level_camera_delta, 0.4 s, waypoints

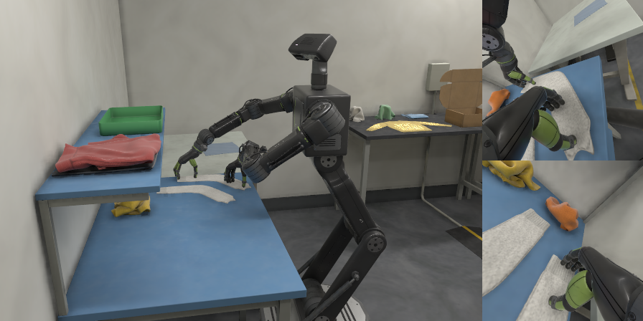R -282 736 1980, -1 100 0, -99 -1 -14, 66, tips 15 6 124, 21 88 125, 4 87 125, -12 88 122, -28 90 109. L -26 736 1888, -2 100 2, 67 2 -74, 66, tips 15 -6 124, 21 -87 126, 4 -88 125, -12 -88 122, -27 -90 109. Base. Camera 1574, 0 31 95, 100 1 0

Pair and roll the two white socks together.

R500502499500500500501t500500500i500500500m500500500r500500500l500500500 L501503500500500500501t500500500i501500500m500500500r500500500l500500500 B500500500
